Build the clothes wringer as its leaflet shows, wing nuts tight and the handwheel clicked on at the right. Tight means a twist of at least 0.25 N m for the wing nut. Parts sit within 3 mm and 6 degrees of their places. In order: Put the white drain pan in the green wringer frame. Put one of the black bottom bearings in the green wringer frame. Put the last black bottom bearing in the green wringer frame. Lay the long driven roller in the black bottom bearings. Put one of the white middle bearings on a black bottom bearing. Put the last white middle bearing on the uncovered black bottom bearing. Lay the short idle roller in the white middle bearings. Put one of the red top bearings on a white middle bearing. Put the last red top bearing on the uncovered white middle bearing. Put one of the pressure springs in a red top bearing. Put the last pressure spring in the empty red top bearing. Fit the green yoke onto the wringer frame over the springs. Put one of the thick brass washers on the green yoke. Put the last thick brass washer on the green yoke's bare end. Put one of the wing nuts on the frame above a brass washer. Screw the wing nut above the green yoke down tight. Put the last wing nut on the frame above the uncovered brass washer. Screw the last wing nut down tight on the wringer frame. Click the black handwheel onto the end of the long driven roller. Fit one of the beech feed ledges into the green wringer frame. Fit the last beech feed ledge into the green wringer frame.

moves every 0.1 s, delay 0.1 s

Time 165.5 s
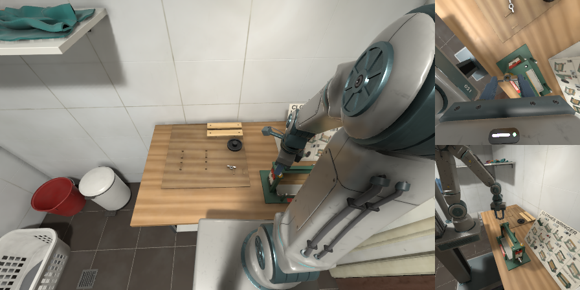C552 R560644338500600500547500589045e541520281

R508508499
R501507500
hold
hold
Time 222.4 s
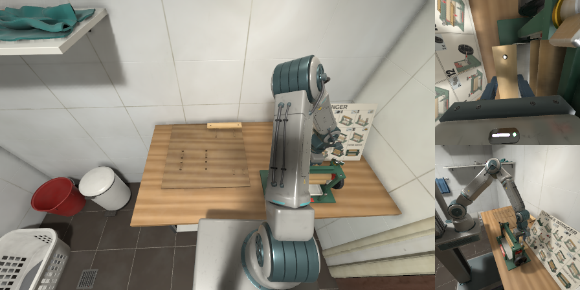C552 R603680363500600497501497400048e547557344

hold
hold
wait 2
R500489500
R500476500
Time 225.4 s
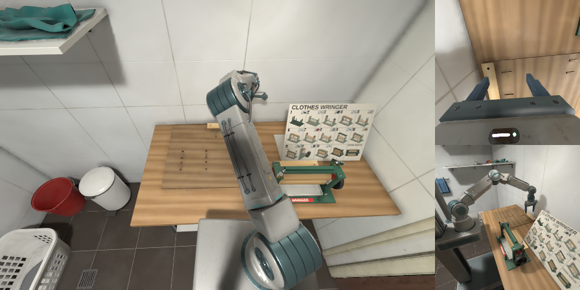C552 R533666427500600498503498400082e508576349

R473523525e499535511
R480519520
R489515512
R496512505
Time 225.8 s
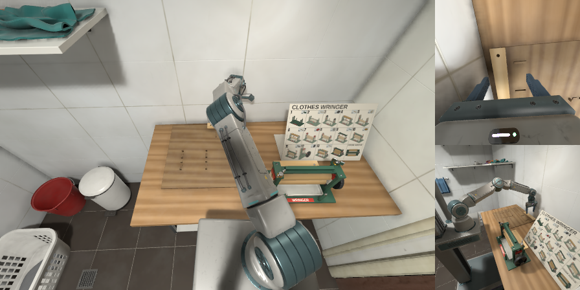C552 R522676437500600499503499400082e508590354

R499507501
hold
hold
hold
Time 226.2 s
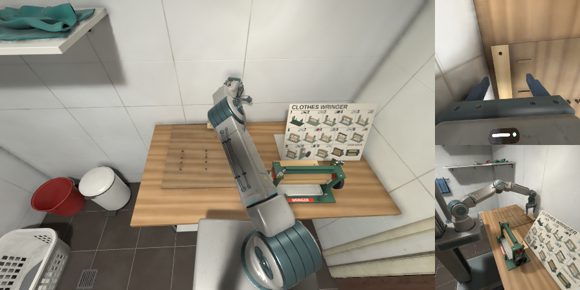C552 R521679438500600500503500400082e508593355

hold
R501507500
R501515500
R501521500
R500521500
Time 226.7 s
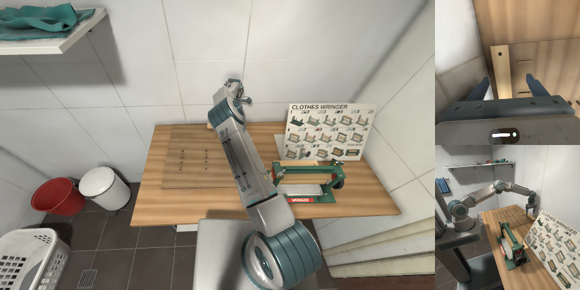C552 R521682438500600500504500400082e508595356

R500521500
R500519500
R500515500
R500510500
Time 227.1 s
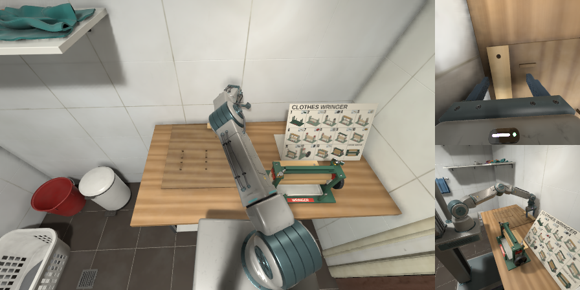C552 R521690438500600500504500400082e509600357

R500505500
hold
hold
R500500499500501501460
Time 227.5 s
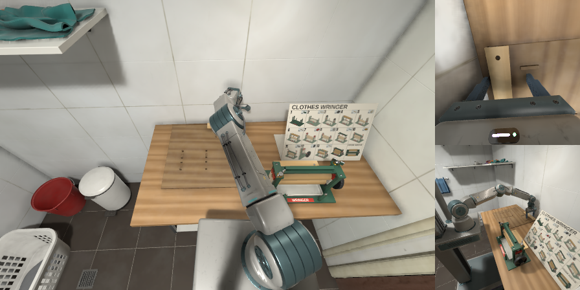C552 R521693438500600500504500400082e509601357

R500500500500500501460
R501500500500500500460
R500499500500500500490
R500500500500500500490
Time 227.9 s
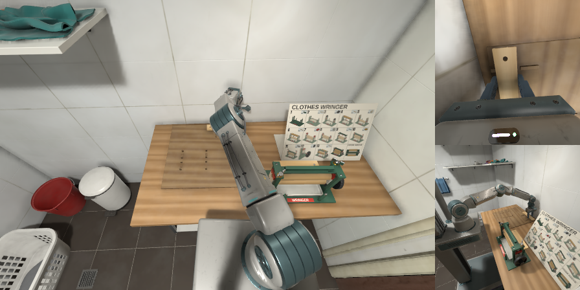C552 R521693438499600500503500400043e509601357

R500500500500500500490
R500500500500500500490
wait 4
R502489498
R506479494
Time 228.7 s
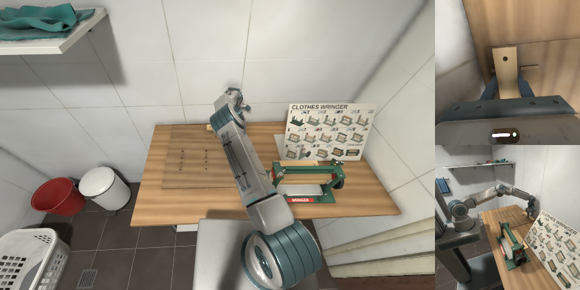C552 R521693438499600500503500400043e509601357

R516472482
R527474469e490456485
R534474461
R535474458
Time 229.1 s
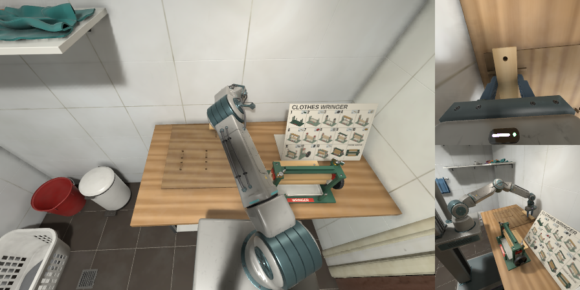C552 R526684432499600500503500400043e507589354

R536474458500500499500
R536474458
R537474458
R537475458
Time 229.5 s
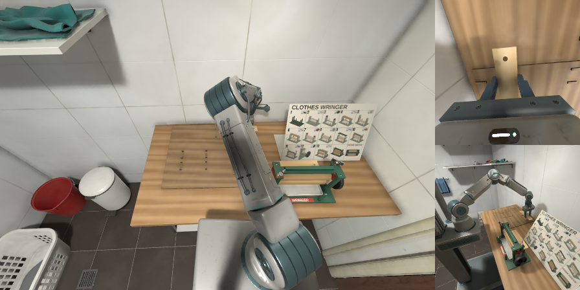C552 R540674415500600501503501400043e507571346

R537475459
R536475459500501500500e512469480
R536474458
R536475458
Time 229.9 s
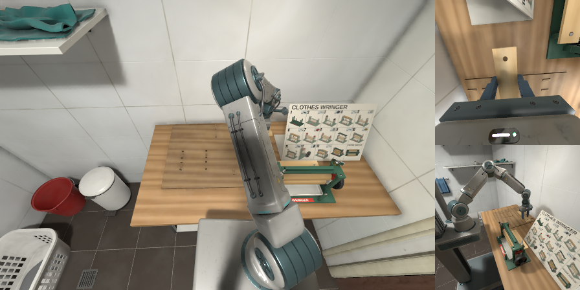C552 R555664399500600501503501400043e512556339

R537474459
R537475459
R536474459
R536475458
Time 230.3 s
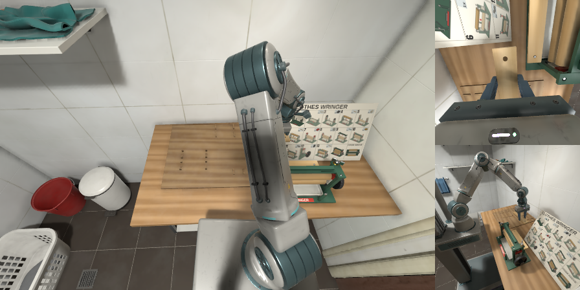C552 R569654382500600502502502400043e519544329

R537477458
R537481457500500500500e518482479
R538486456
R538490455
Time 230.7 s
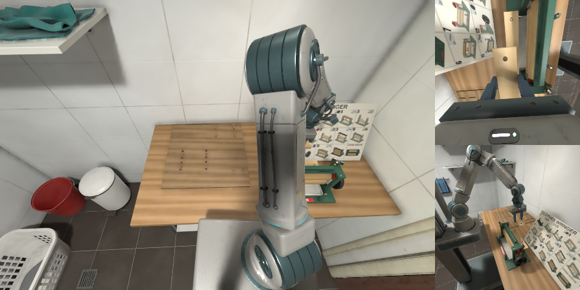C552 R583645366499600502502502400043e527535320

R540495455500501499500
R540499455
R539503455
R539505455500500500500
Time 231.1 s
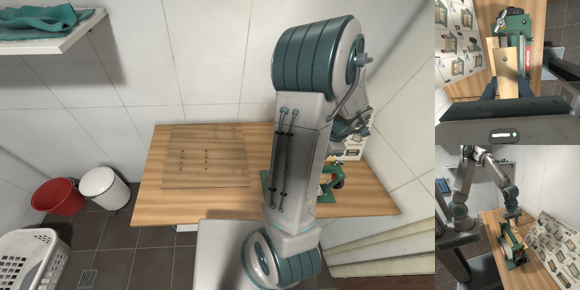C552 R599642348500600502502502400043e536530314

R539507455
R536511458
R525525472e527511515
R511539488
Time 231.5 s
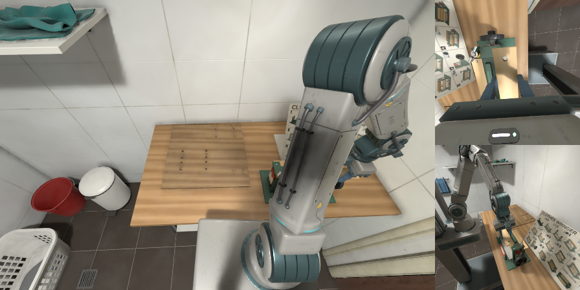C552 R614645330500600503502503400043e548530313

R502543498
R500536500
R500525500
R500516500
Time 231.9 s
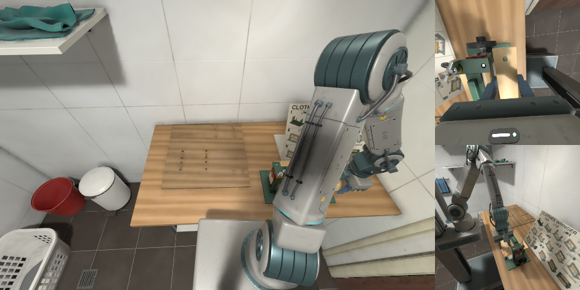C552 R617660327500600502502502400043e557537321

R499508500
hold
hold
hold
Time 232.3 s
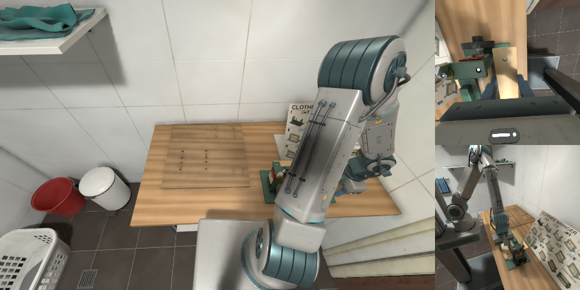C552 R617665327500600502502502400043e560539323

hold
R493504500
R485509500
R477513500
R475515500500501501500
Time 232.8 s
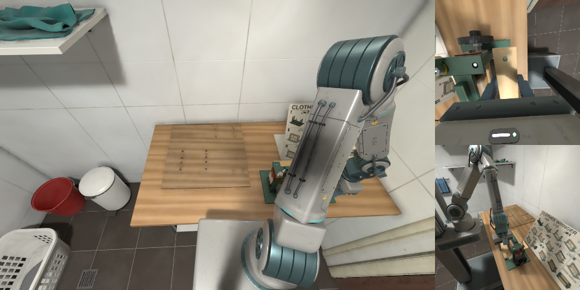C552 R613667327500600502502502400043e560539323

R477516499
R481517499
R489515499
R496513500
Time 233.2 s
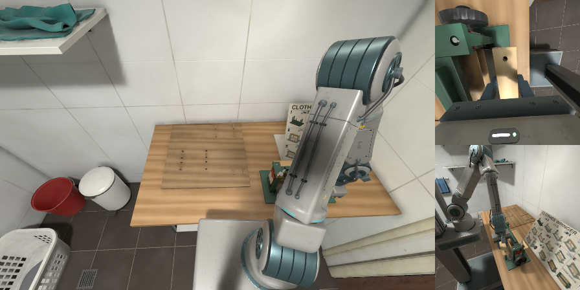C552 R605674326499600502501502400043e559539324

R500511500
R500509500
R500507500
R500506500
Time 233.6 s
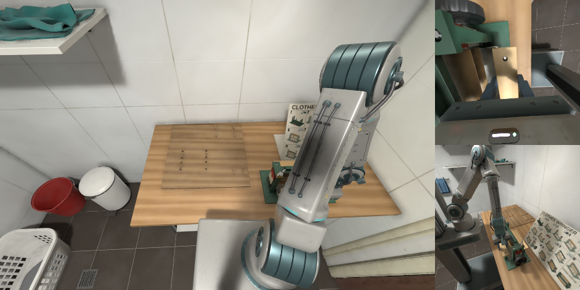C552 R604678326499600502501502400043e563542325

R500504500
hold
hold
R500501500500500500510
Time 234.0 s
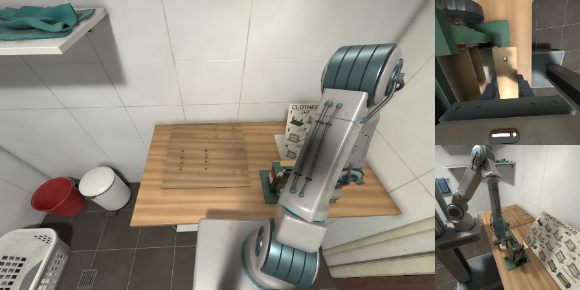C552 R604679326499600502501502400043e564542326

R500501500500500500508
hold
hold
R500493500
R500482500e484491496
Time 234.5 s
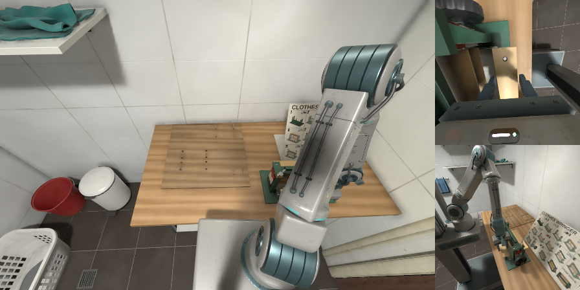C552 R604680326499600502501502400051e564543326

R499467500500500500503e473484489
R499454500
R500445500500500500508
R500441500
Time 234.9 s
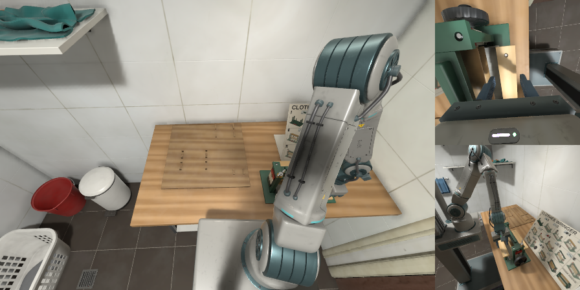C552 R604668326499600502501502400054e555537321

R500441500500500500507
R500443500
R500449499499500500504e481484462
R501458499
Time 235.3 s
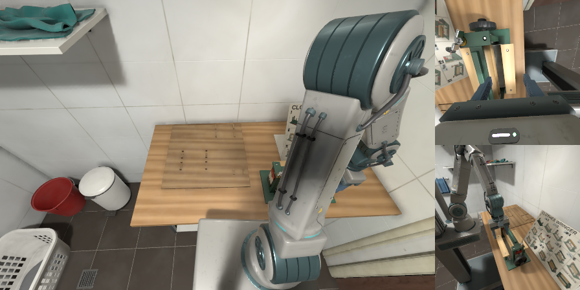C552 R604645326499600503501503400069e543526305

R500469500
R501479500
R500488500
R500495501
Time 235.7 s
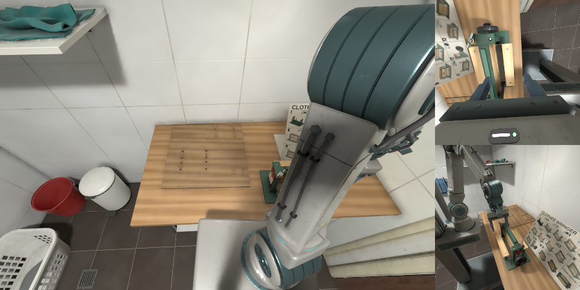C552 R604631326499600502501502400073e540522294

R500498501500500501503
R500500500
hold
hold
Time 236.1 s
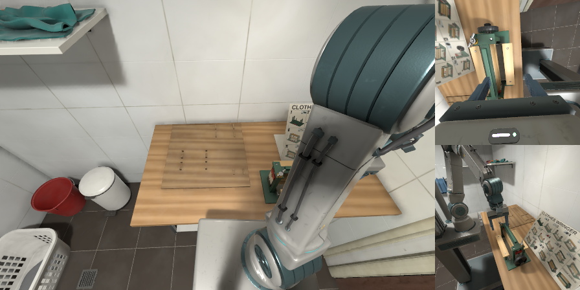C552 R604630326499600502501502400076e540522293

hold
hold
hold
hold
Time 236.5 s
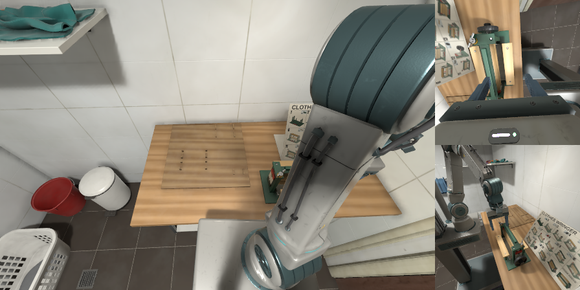C552 R604630326499600502501502400076e540522293

hold
hold
hold
hold
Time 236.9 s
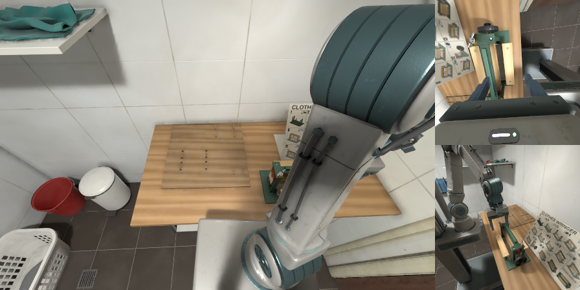C552 R604630326499600502501502400076e540522293

done
